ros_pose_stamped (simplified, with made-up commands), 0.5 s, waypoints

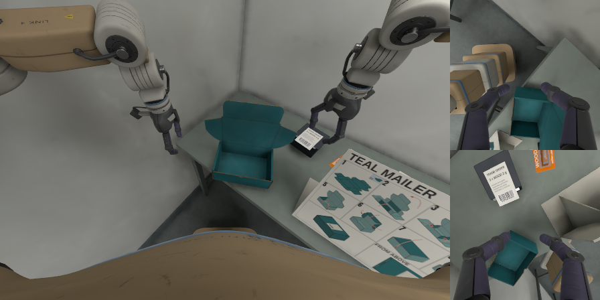R 411 -304 241, 3 -4 -100, -96 -29 -1, 50, tips 0 -34 146, 0 33 146. L 399 161 205, 0 -3 -100, 100 0 0, 53, tips 0 35 146, 0 -34 146. Base. Head 0 55. Camera 90 -1 604, 57 0 -82, 0 -100 0
right_pose: {position: {x: 0.4106, y: -0.3037, z: 0.2408}, orientation: {x: 0.802, y: -0.597, z: 0.021, w: 0.006}}
right_gripper: {position: 0.0501}
right_thumb: {thumb_x: 0.0000, thumb_y: -0.0336, thumb_z: 0.1463}
right_index: {index_x: 0.0000, index_y: 0.0332, index_z: 0.1463}
left_pose: {position: {x: 0.3990, y: 0.1607, z: 0.2049}, orientation: {x: 0.708, y: 0.706, z: -0.012, w: 0.011}}
left_gripper: {position: 0.0532}
left_thumb: {thumb_x: 0.0000, thumb_y: 0.0353, thumb_z: 0.1458}
left_index: {index_x: 0.0000, index_y: -0.0345, index_z: 0.1464}
base: {forward: 0.0000, left: 0.0000, turn_left: 0.000}
head: {pan: -0.001, tilt: 0.961}

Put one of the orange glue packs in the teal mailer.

right_pose: {position: {x: 0.4297, y: -0.4753, z: 0.1325}, orientation: {x: 0.849, y: -0.526, z: 0.043, w: 0.023}}
right_gripper: {position: 0.0503}
right_thumb: {thumb_x: 0.0000, thumb_y: -0.0333, thumb_z: 0.1463}
right_index: {index_x: 0.0000, index_y: 0.0333, index_z: 0.1463}
left_pose: {position: {x: 0.3992, y: 0.1600, z: 0.2053}, orientation: {x: 0.708, y: 0.706, z: -0.012, w: 0.011}}
left_gripper: {position: 0.0537}
left_thumb: {thumb_x: 0.0000, thumb_y: 0.0356, thumb_z: 0.1458}
left_index: {index_x: 0.0000, index_y: -0.0348, index_z: 0.1465}
base: {forward: 0.0002, left: 0.0000, turn_left: 0.000}
